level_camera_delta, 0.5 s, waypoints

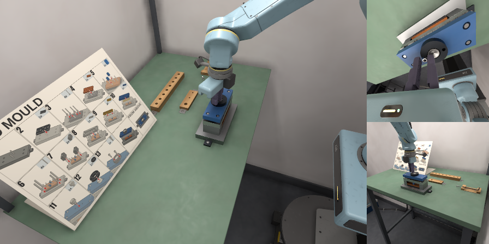R 81 446 537, 0 100 0, 64 0 77, 14. Camera 570, -5 71 70, 100 6 0

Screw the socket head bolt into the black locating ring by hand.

R500500500500493500493
